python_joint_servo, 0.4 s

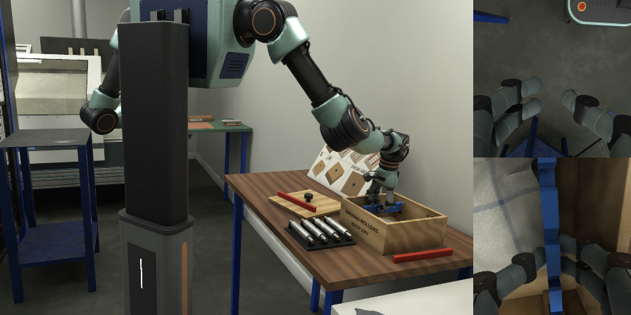R joints 6 36 71 43 -77 -63, 452 -476 74, 10 11 -99, 63 76 14, 5, tips 0 -12 144, 12 11 146, -12 11 146. L joints -21 21 123 20 -100 12, 303 299 137, 0 0 -100, -100 0 0, 18, tips 0 18 145, 12 -17 147, -12 -17 147. Torso joints 936. Base. Camera -788 -681 525, 82 52 -24, 54 -84 3
right.servo_j([0.111, 0.623, 1.244, 0.753, -1.339, -1.094])
right.gripper.move(0.005)
right.move_thumb(0.000, -0.012, 0.144)
right.move_index(0.012, 0.011, 0.146)
right.move_middle(-0.012, 0.011, 0.146)
left.servo_j([-0.372, 0.368, 2.149, 0.348, -1.739, 0.203])
left.gripper.move(0.018)
left.move_thumb(0.000, 0.018, 0.145)
left.move_index(0.012, -0.017, 0.147)
left.move_middle(-0.012, -0.017, 0.147)
torso.move(0.936)
base.move(0.000, 0.000, 0.000)

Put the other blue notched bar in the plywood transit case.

right.servo_j([0.110, 0.615, 1.201, 0.770, -1.293, -1.128])
right.gripper.move(0.000)
right.move_thumb(0.000, 0.016, 0.129)
right.move_index(0.012, -0.015, 0.131)
right.move_middle(-0.012, -0.013, 0.133)
left.servo_j([-0.372, 0.367, 2.150, 0.346, -1.740, 0.203])
left.move_thumb(0.000, 0.017, 0.145)
